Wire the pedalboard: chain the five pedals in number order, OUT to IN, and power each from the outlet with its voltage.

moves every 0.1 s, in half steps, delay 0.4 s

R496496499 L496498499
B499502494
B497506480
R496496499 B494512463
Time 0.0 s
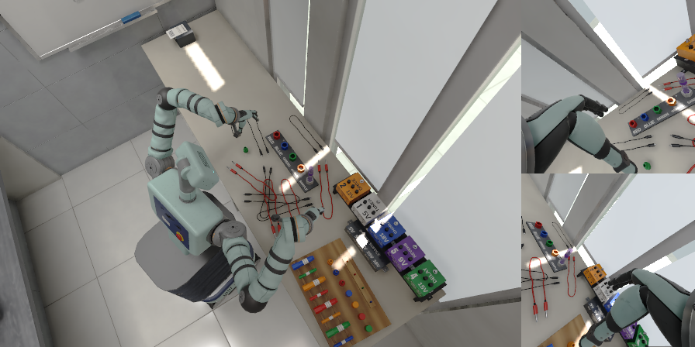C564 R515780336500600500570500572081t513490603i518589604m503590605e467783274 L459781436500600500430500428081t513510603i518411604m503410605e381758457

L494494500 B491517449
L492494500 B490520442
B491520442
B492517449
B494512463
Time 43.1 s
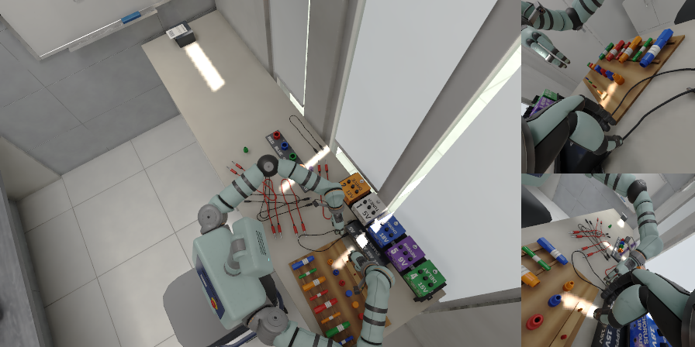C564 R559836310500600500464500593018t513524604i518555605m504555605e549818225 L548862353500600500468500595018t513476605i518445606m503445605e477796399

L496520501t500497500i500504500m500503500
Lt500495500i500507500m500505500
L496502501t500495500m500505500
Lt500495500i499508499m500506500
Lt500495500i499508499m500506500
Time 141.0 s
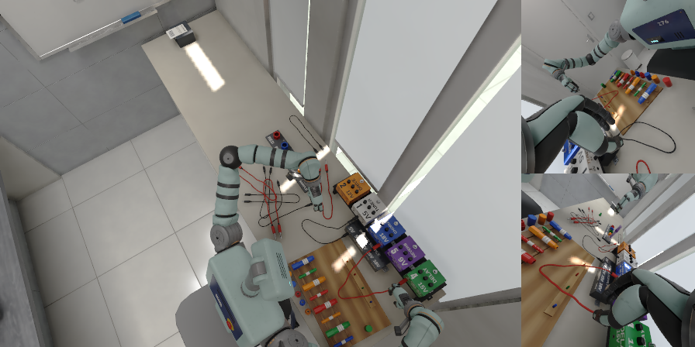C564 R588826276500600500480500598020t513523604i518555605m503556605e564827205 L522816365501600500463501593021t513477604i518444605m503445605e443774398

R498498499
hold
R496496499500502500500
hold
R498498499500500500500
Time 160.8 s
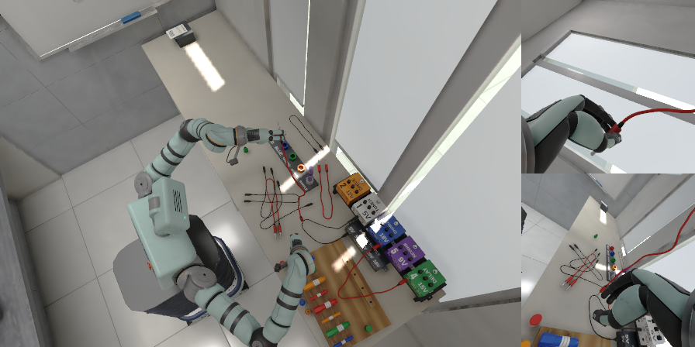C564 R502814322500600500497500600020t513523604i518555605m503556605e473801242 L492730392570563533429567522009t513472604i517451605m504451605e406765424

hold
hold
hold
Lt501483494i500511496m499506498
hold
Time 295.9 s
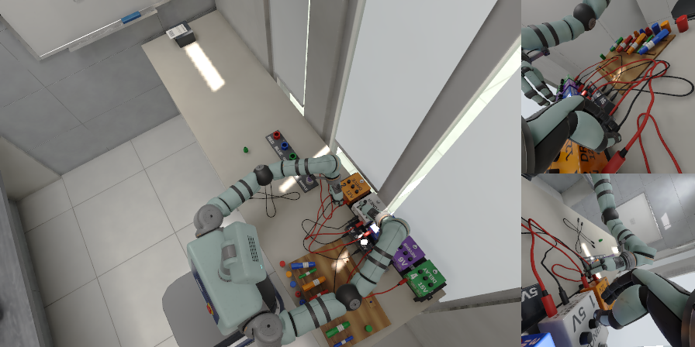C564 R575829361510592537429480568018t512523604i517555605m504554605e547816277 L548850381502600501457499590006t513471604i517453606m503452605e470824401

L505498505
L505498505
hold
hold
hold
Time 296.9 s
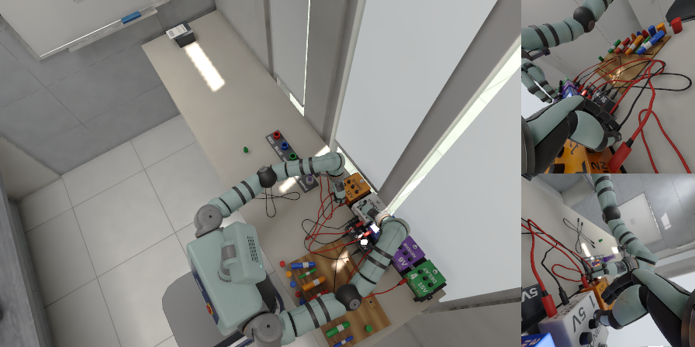C564 R575829361510592537429480568018t512523604i517555605m504554605e547816277 L551850383500600500462500593005t514470604i519454605m504452605e474822398

Lt504489495
L496498501t501508504i499498501m499497501
L496498501t501506504i498496503
Lt501505504
Lt502502501i498502499m500502500
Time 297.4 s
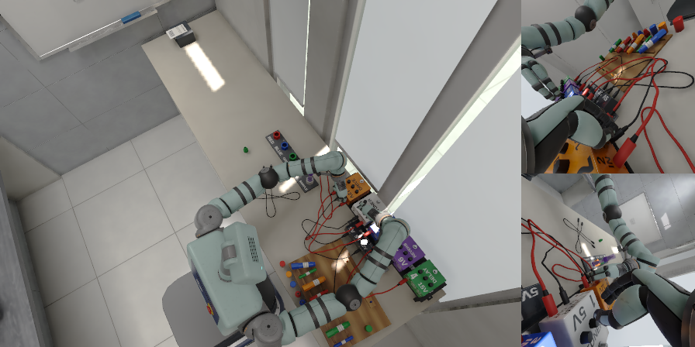C564 R576830361510592537430480568018t512523604i517555605m504554605e547816277 L553849384500600500462500593000t511459601i519459604m504455604e476820396

R485498492498500499500 L496498499t503492496i498510495m501507498
R467498484496500499500t501509498i500495499m500498499 L496496499t505483490i498517491m501511495
R472496487496500499500t500503500i500497500m500497500 L496494499t505482490
Rt501507498i500495499m500497499 Lt505488494i499510495m500508496
Rt500497501i500501501m500500501 Lt504493497i500505498m500506498
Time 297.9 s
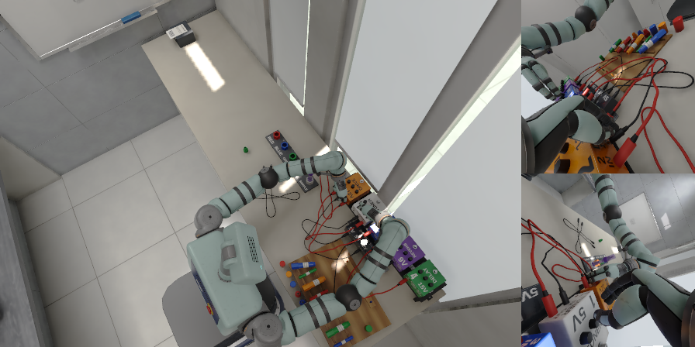C564 R575829361510592537429480568018t512523604i517555605m504554605e547816277 L553849384501600501462500593000t511458602i518457605m503452605e476820396

Rt500502500i500498500m500499500 Lt504498500i500502500m500504499
R491498496t499496502i500502501m500501501 L495496497500498500500t503500500i499500500m501503499
R473498491496500499500t500503499i500497499m500499499 L490494494496494499500t503505501i499497500m500500499
R451498487493498498500t500499500i500501500m500500501 L486494494491490496500t503512502i500490501m500495499
R428502487489496497500 L486496495491488496500t503515503i501486502m500493500
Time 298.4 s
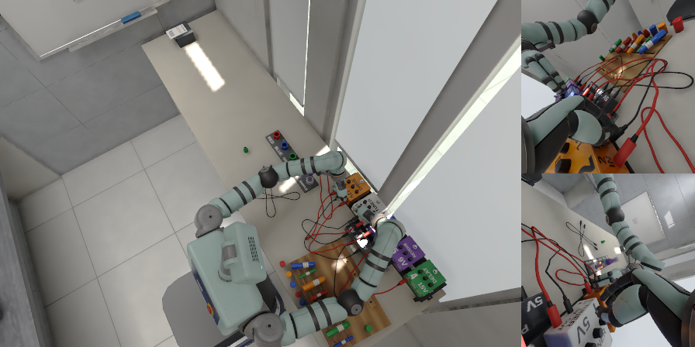C564 R571829359511593534429483569009t513529603i517551605m504552604e548818273 L552849384501600501462500593000t510457601i518462603m503454605e476820396

R415506494487496497500t500498501m500500501 L491498496493488498500t503514503i500488501m500494500
R413516509484494496500 L495498497495492497500
R416524525484494496500m500500499 L498500499498498499500m500498500
R422532540486494495500
R434542547489496497500
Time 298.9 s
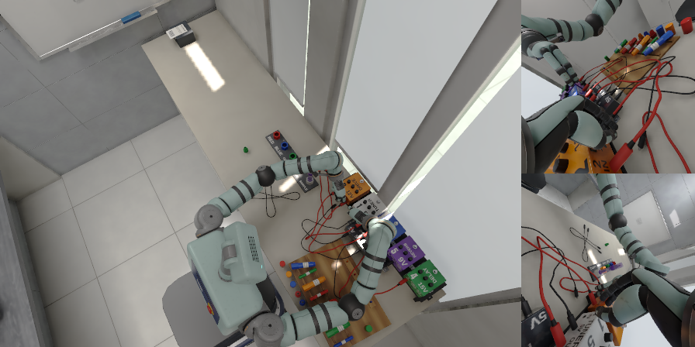C564 R561830356512595530428488569011t513528604i517551605m504552606e549821268 L551848383502600496456505590003t512467603i518453605m503450605e472823400

R454554550492498500500
R471564545497498503500
R486572531
R497570513
R501548504
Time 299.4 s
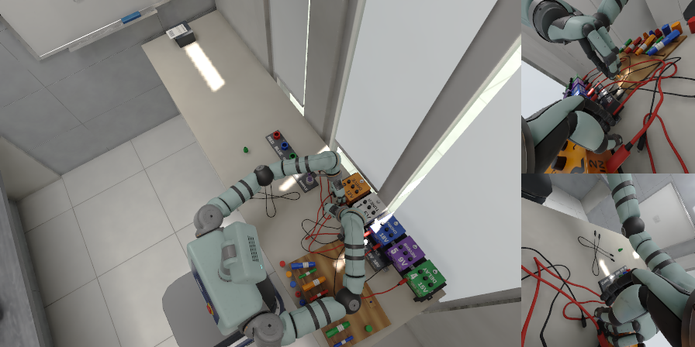C564 R540839364515597517425500566012t513527605i517552605m504552605e546822276 L551849383503600494453507588015t513474605i518447605m503446605e471825401

R502524499
hold
hold
Rm500500501
hold
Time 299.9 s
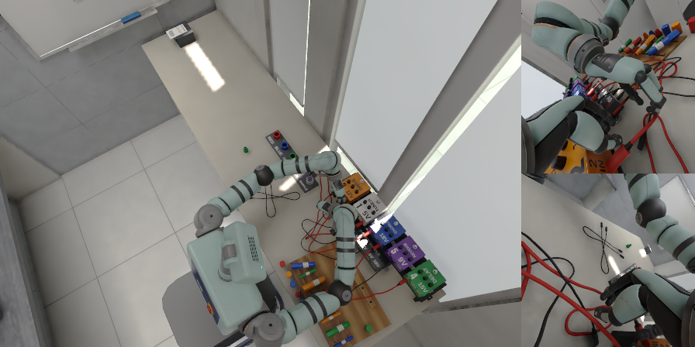C564 R537856372513598516424500566012t513527605i517552605m504552605e541831282 L551849383503600494453507588015t513475605i518447605m503446605e471825401

hold
hold
hold
L497496497
hold
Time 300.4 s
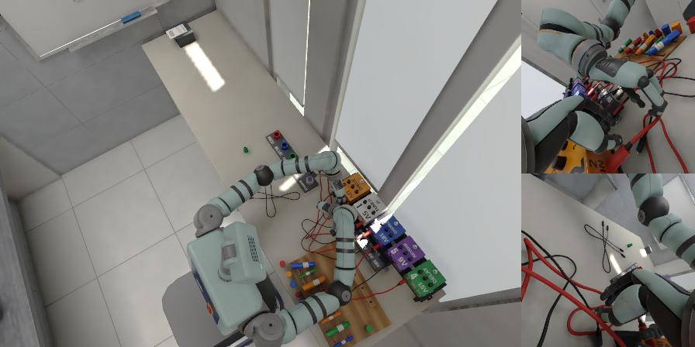C564 R537858372513598516424500566012t513527605i517552605m504552606e541832281 L551849383503600494453507588015t513475605i518447605m503446605e471825401

Rm499500499
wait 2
R504490493500496500500
R509486487500494500500
R511492487500494500500m501500500 L497496497
R513502486498494501500
R508512492
R500520500499496498500
R492518508
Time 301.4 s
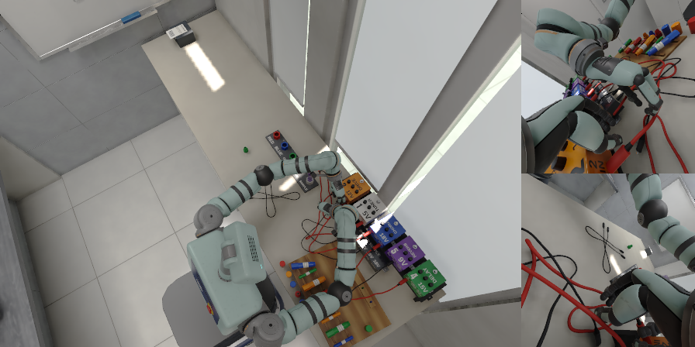C564 R538856370513598516423500564012t513527605i517552605m503552605e542831281 L550849383503600494453507588015t513475605i518447605m503446605e470825401

R487512514
R489512511
R495514505
R499514502m500500501
R498512501
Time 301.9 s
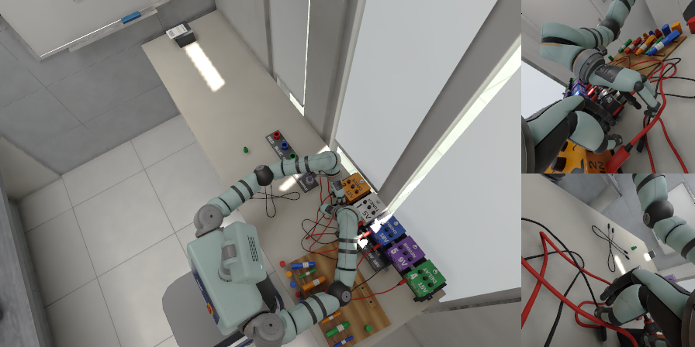C564 R540860370513598516420501560012t513527605i517552605m504552605e541833282 L550849383503600494453507588015t513475605i518447605m503446605e470825401

hold
R499500496
hold
Rt499500500
hold
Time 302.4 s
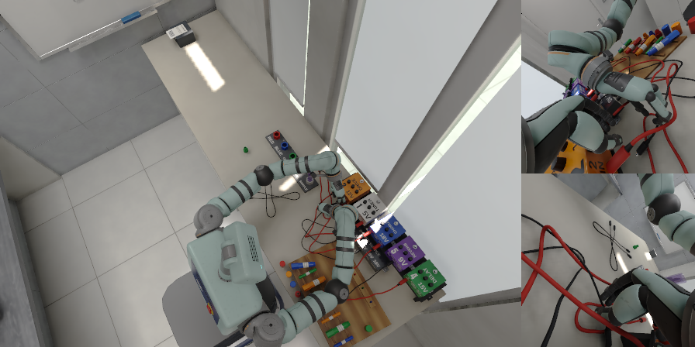C564 R538865372513598516420500560012t513527605i517552605m504552606e539835283 L550849383503600494453507588015t513475605i518447605m503446605e470825401

Rm499500499
Rt500497499i500503500m499503499 L498496499t500501500i500499500m500499500
R493496504499502502500 L496488499
R488496508499504502500m500504500 L494480502500502500500
R486500510497506503500t500498500 L489472507500504500500t500501500
R486506508497508503500 L485470514500506500500
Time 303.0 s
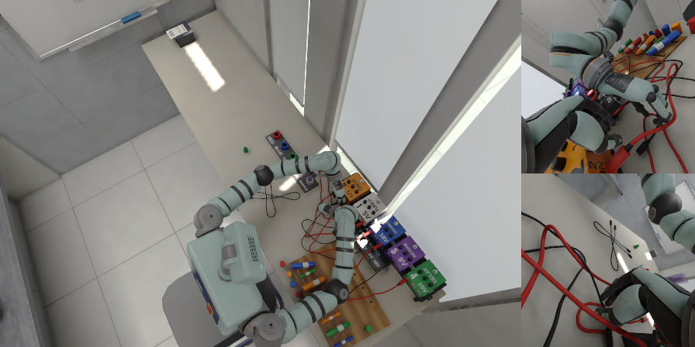C564 R538865372513598516420501560012t512527605i517552605m503551605e539835283 L550849383503600494453507588015t513475605i518447605m503446605e470825401

R489510505497508503500t501499501 L481476522500510500500
R495514504497506503500t501500501 L480482526500512500500
R498516501 L479486529500514500500
R498514499t500501500m501500501 L479490529500514500500
L483494521502510499500
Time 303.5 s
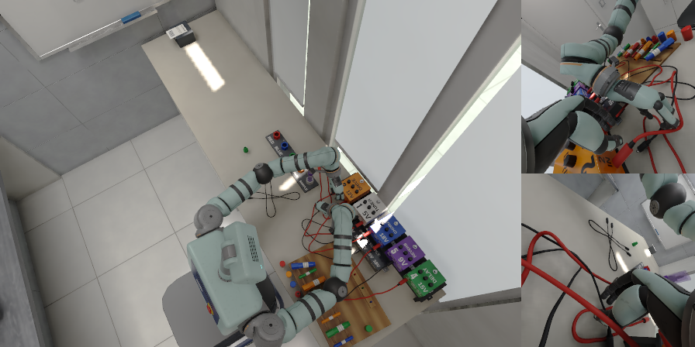C564 R536866374511599513424500565018t512524604i517554605m503555605e538835285 L548843385503600494457507590017t513476605i518446605m503445605e470822402

R498500499 L489498511502506499500
L493498504
Rm500499500
hold
hold
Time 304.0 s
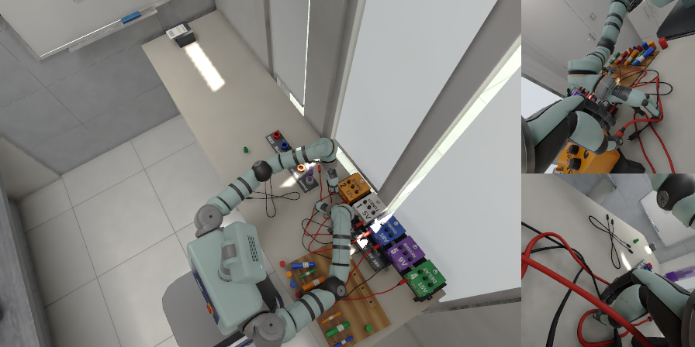C564 R535870375510599511425500566018t513524605i517554605m504555606e537837286 L544841393503600494467507594018t513476605i518446605m503445605e469819404

hold
hold
hold
hold
hold
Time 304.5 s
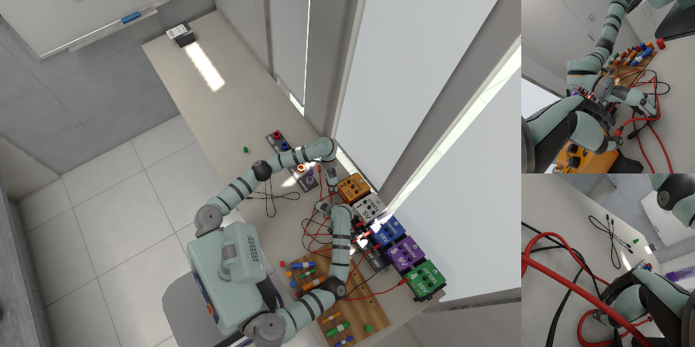C564 R535870375510599512425500566017t513524604i517554605m504554606e537837286 L543841393503600494468507594018t513476605i518446605m503445605e469819404

hold
Rm500501499
R491496505497506503500
R484498511492512508500
R481500507489514511500
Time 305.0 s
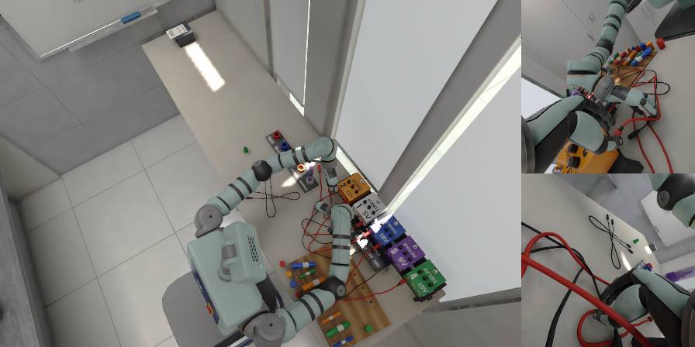C564 R535870375510599512425500566017t513524604i517554605m504554606e537837286 L543841393503600494468507594018t513476605i518446605m503445605e469819404

R479502500487512512500m499501501
R482504495490508509500
R485506492493506506500t500503500i500498500m500499501
Rt500505500i500496500m501496500
R495500497499500502500m501495500
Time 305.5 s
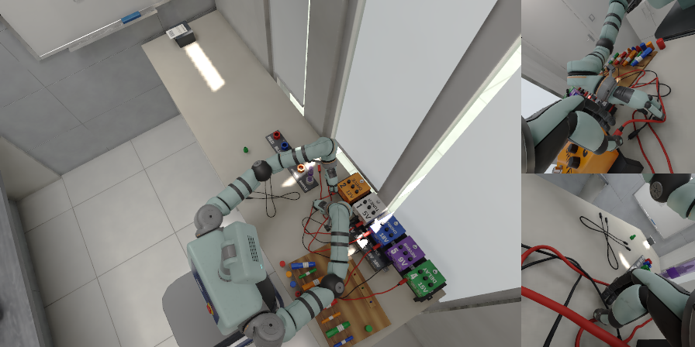C564 R532870377504600504431500572017t513524604i517554605m504554604e536836288 L543841393503600494468507594018t513476605i518446605m503445605e469819404

Rt500505500i500496500m500495500
R497500497499500498500t500504500i500496500m500496500
Rt500504500i500496500m500496500
Rt500505500i500495500m500496500
Rt500505500i500495500m500496501
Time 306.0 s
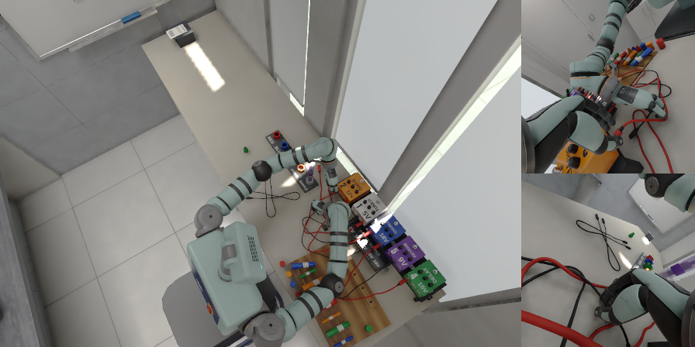C564 R530871376499600500434499575009t513529604i517551605m503549605e535836289 L543841393503600494468507594018t513476605i518446605m503445605e469819404

Rt500505500i500495500m500496501
Rt500506499i500495499m500495500
Rt500507499i500494498
Rt500506498i500497499m500499499
Rt500509497i500495499m501498499
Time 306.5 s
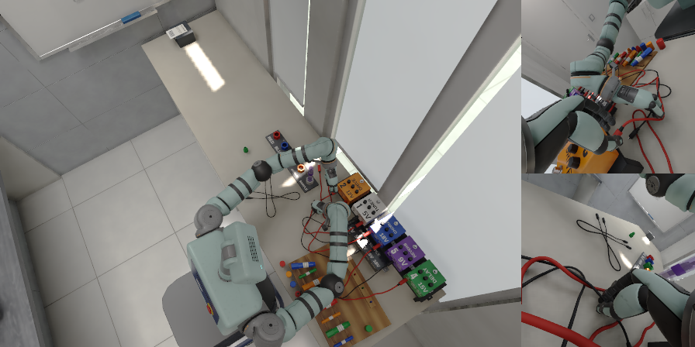C564 R530871375500600500434500575000t513534605i517545606m503542605e536836289 L543841393503600494468507594018t513476605i518446605m503445605e469819404

Rt501513495i499493497m501496498
Rt501513495i499492497
hold
Ri499492497
hold
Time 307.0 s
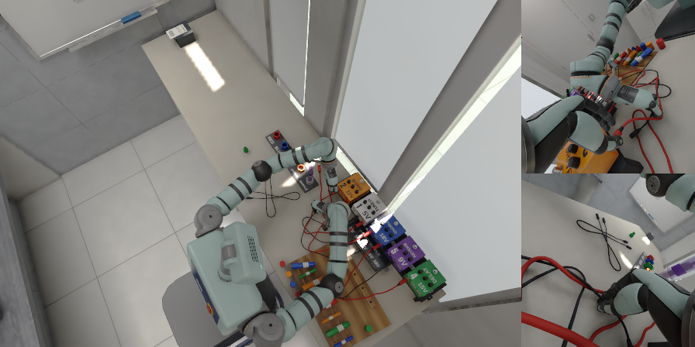C564 R530871375500600500434500575000t513536605i518542606m503539605e536836289 L543841393503600494468507594018t513476605i518446605m503445605e469819404

hold
R503490495500498500500 L490476501
R506478492 L481454505501498502500
R509462487500496500500 L457444510502496501500
R510448483 L433444512504494501500
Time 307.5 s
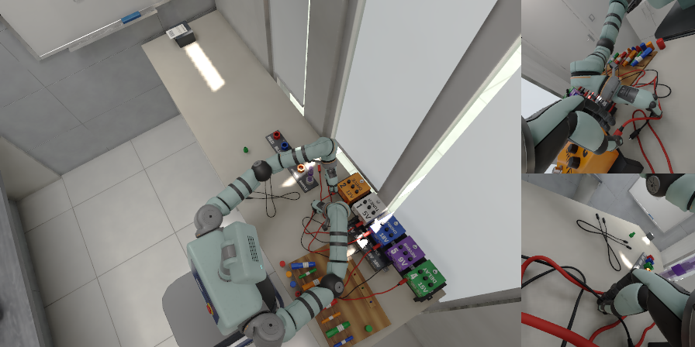C564 R530871375500600500434500575000t512537605i518541605m504537604e536836289 L543841393503600494468507594018t513476605i518446605m503445605e469819404

R511444480500498500500 L416458513502492501500
R509442481 L408476513502492501500
R507440488500498500500 L406496513503494503500
R504438491500496500500 L406512511503494503500
R498440492500496500500 L410526510503494503500
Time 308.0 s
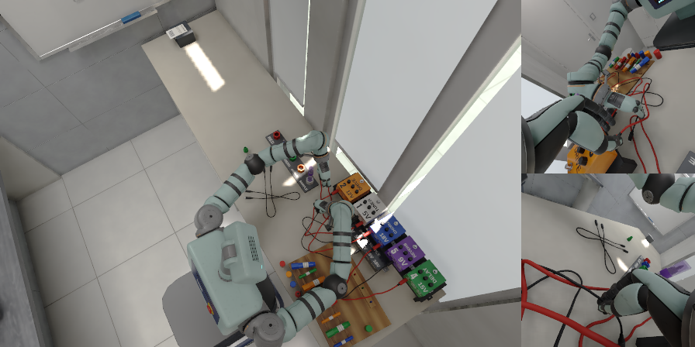C564 R532863373500600500432500573000t512537605i518541605m504537605e538832287 L533830396502600496464504593018t513476605i518446605m503445605e462815410

R490440494500496500500 L419538508501494504500
R488442495 L443538503501496502500
R488448495500498500500 L469530500501498502500
R490460494 L487518499
R492472494500498500500
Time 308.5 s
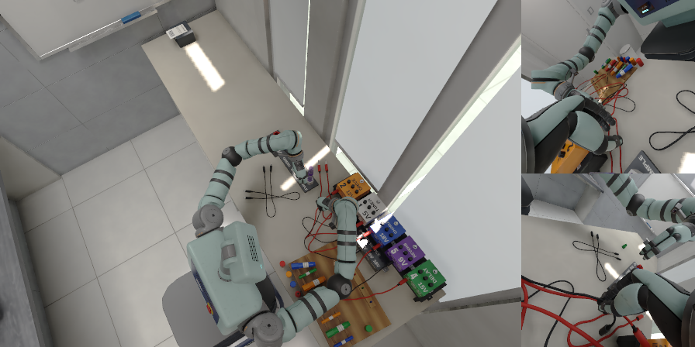C564 R533847370500600500430500571000t512537605i518541605m504537605e541824286 L508833400501600500458501591018t513476605i518446605m503445605e436818422

R495484497
hold
R497496497
hold
hold
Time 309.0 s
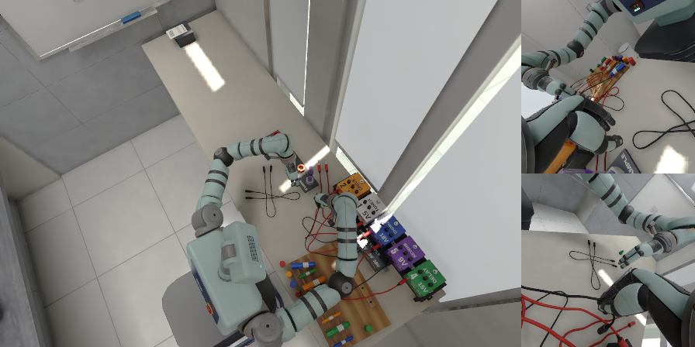C564 R531837370500600500429501570000t512537604i518541605m504537605e541817287 L502839400500600500457500590018t513476605i518446605m503445605e427822423

hold
L501496496
hold
hold
hold
R497484497501498502500 L493502512500496500500
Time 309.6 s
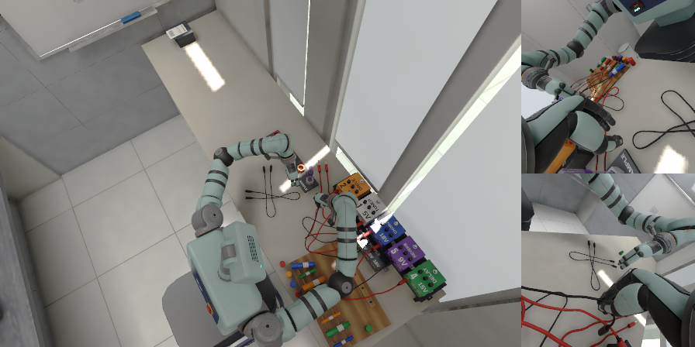C564 R530836370500600499429501570000t512537604i518541605m504537605e541816288 L502839400500600500457500590018t513476605i518446605m503445605e427822423

R491470496501496502500 L487510528500494500500
R481460497500494500500 L483516542500492500500
R469460500500492500500 L479516551502490499500
R456476512502492499500 L483514542502490499500
R448496523502490499500 L488508526
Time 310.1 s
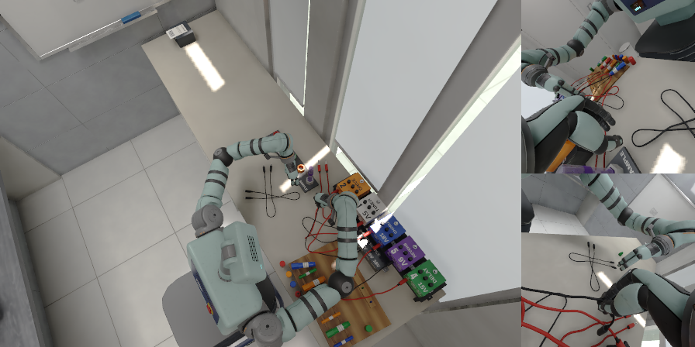C564 R530835370499600500428500569000t512537604i518541605m504537605e541816288 L501840402500600500455500589018t513476605i518446605m503445605e426822423

R447506525500490500500 L493502512501498502500
R449516524500492500500
R458532520500494500500
R470548510500494500500
R478556502
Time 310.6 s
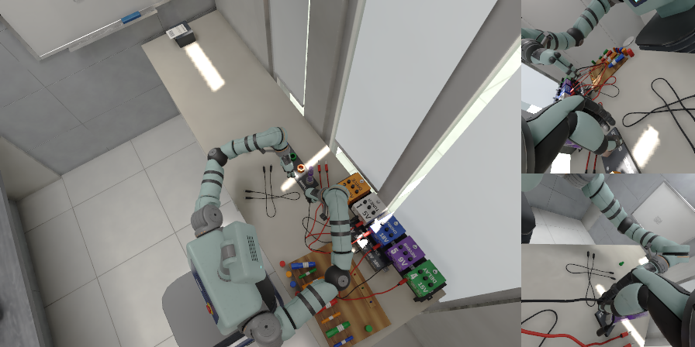C564 R519829374500600500422500563000t512537604i518541605m504537605e538812292 L497844413500600500449500586018t513476605i518446605m503445605e420823424

R484558496502496499500
R490558492
R491558488500498500500
R488556480501496502500
R484554473500494500500
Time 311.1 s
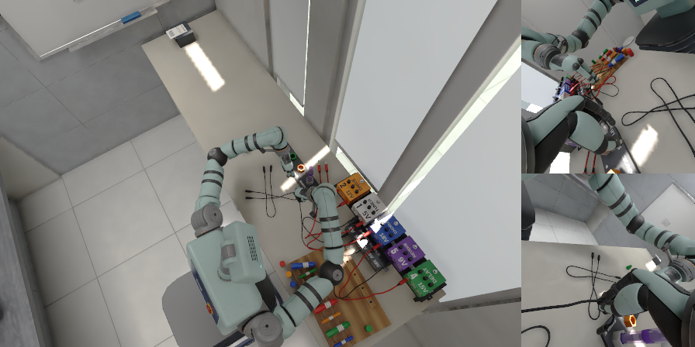C564 R510842378500600500419500559000t512537604i518541605m504537605e534818297 L497844413500600500449500586018t513476605i518446605m503445605e420823424

R483550467500494500500
R479546462500496500500
R479542462500496500500
R482538464
R483530469
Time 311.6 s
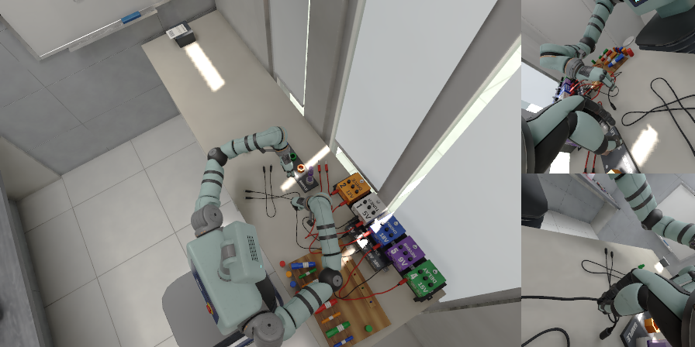C564 R507858374500600500417500556000t512537604i518541605m504537605e534830293 L497844413500600500449500586018t513476605i518446605m503445605e420823424

R489520476500498500500
R494508485
hold
hold
hold
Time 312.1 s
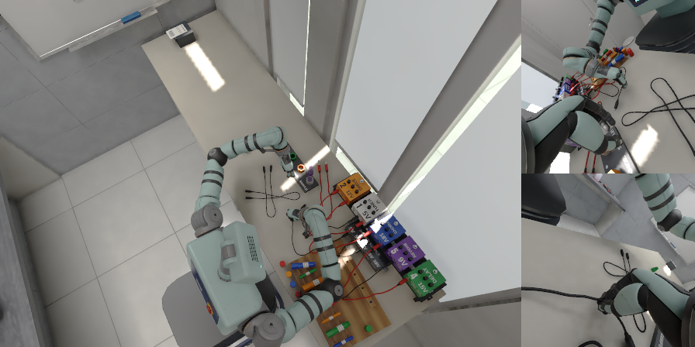C564 R502869365500600500416500554000t512537604i518541605m504537605e536841285 L497844413500600500449500586018t513476605i518446605m503445605e420823424

hold
hold
hold
R501496498
hold
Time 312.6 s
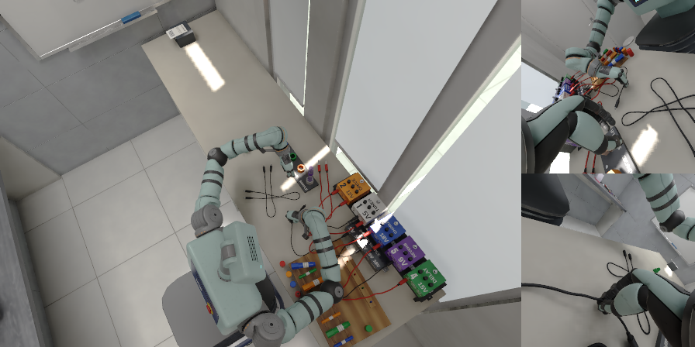C564 R502870364500600500415500553000t512537604i518541605m504537605e536842284 L497844413500600500449500586018t513476605i518446605m503445605e420823424

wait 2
R499500498t501509497i499495498m500500499
R499502498t501499500i500503500m500509501
Rt501487500i501513500m499516501
R497498497t500483500i500514500m499518501
Rt500484499i500516499m500515500
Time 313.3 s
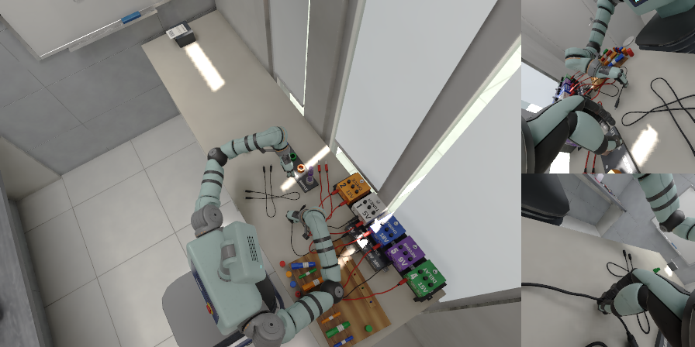C564 R502870364500600500415500553000t512537604i518541605m504537605e536842284 L497844413500600500449500586018t513476605i518446605m503445605e420823424

R499494498t500491499i499509499
R499482498t500496500
R501466496
R508434492502504499500
R519404485503508497500
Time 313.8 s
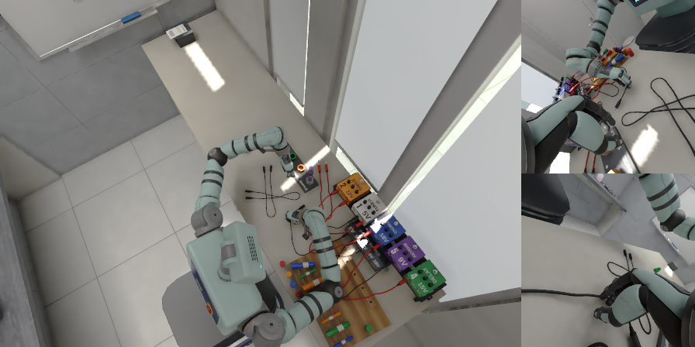C564 R502871364500600500415500553019t513523604i518555605m503555605e536842284 L497844413500600500449500586018t513476605i518446605m503445605e420823424

R540398470507514494500t500501500
R560406461511518493500t500503500i500499500m500498500
R576414460513518494500t500504500i500497500m500496500
R586422466515514496500t500504500 L502498493500498500500
R596432472516512498500t500501500i500501500m500501500 L508502475500488500500
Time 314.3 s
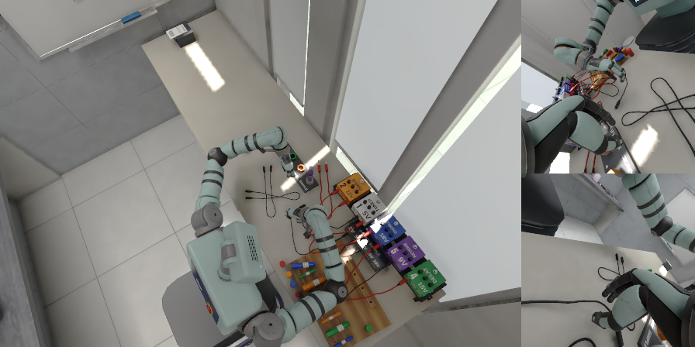C564 R504857363501600501417500556027t513519604i518559605m503559605e540834283 L497844413500600500449500586018t513476605i518446605m503445605e420823424

R602442478518510499500t500504499i500499500m500499500 L516508452500478500500
R608454485521508500500t500501500 L525514427502466499500
R612468492519506501500t500501500i500499500m500499500 L533518408502458499500e511530495
R617482503518504497500t500505499i500497500m500499500 L537522401499454498500
R616494516515504496500t500499500i500499500 L540526404498456499500
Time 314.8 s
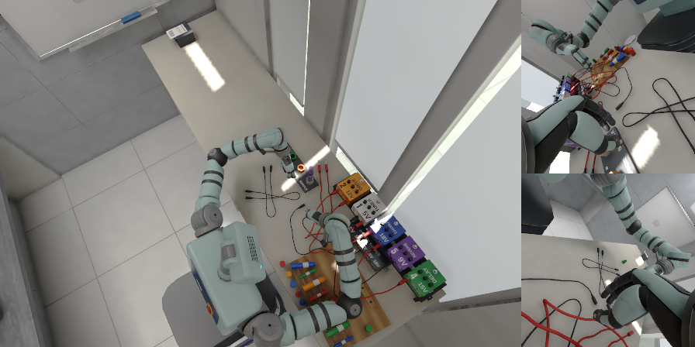C564 R526835354507599514426496567020t513523604i518557605m503556605e549823269 L498844411500600500445500584018t513476605i518446605m503445605e420823424

R610502524513504496500t500501500 L540530419499462498500
R597506527512502497500t500497501 L536534436499470498500
R573506525507502496500 L529532463499482498500
R547506518505502495500 L518526489
R521502509 L508512500
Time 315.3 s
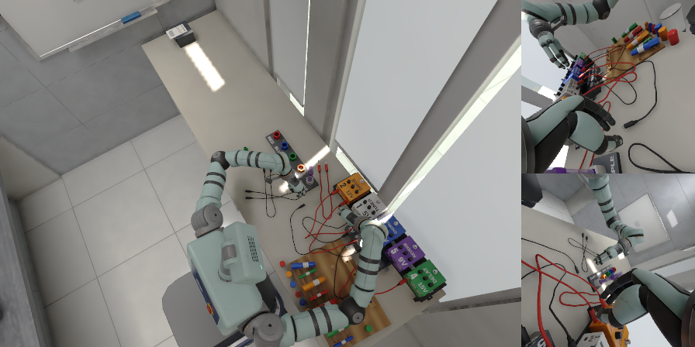C564 R558827355507595530429483569015t513527604i518555605m503555605e550821267 L507851388499600501418499558018t513476605i518446605m503445605e424829423

R505498503501500498500
R498498499
hold
L498498499500502500500
L496498499500516500500
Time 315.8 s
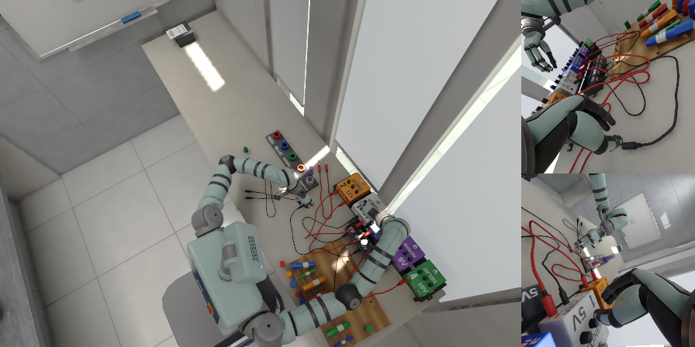C564 R576829361509593536430480568018t513524605i518555605m503554605e547816277 L515859380500600500411500545018t513476605i518446605m503445605e430834420

L492498502500534500500
L491502505500544500500e510514491
L491506505500550500500
L490518503500552500500
L492532502500546500500
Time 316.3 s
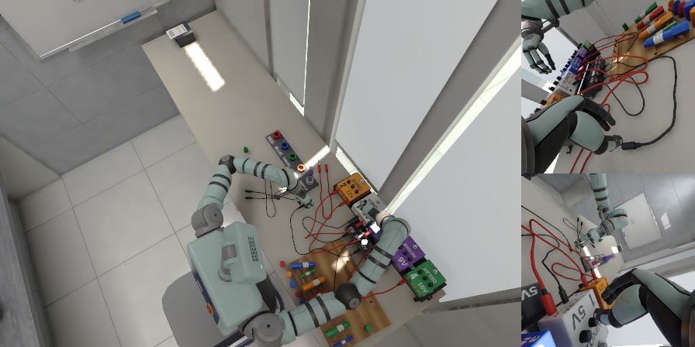C564 R576829361510592537430480568018t513524605i518555605m503554605e547816278 L514859380500600500413500550018t513476605i518446605m503445605e430835420

L494542502500530500500
L496546501500514500500
L498532499
L498516499t500497500i500501500m500503500
Lt500495500i500504500m500505500
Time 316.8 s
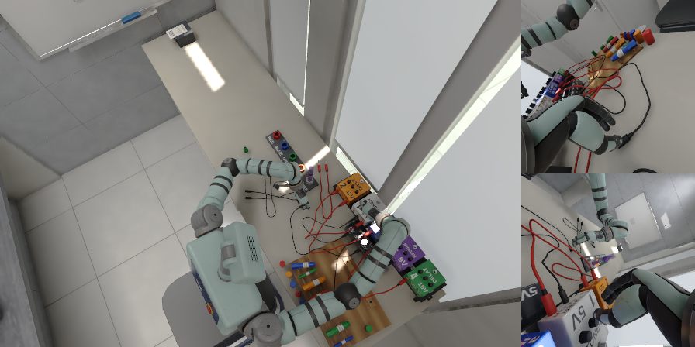C564 R576830361510592537430480568018t513524605i518555605m503554605e546816278 L512864382500600500444500583018t513476605i518446605m503445605e433838418

L499500498500500500500t500495500
Lt500494500i500504500m500505500
Lt500494499i500504500m500505500
Lt500494499i500504500m500505500
Lt500499499i500504500m500500499
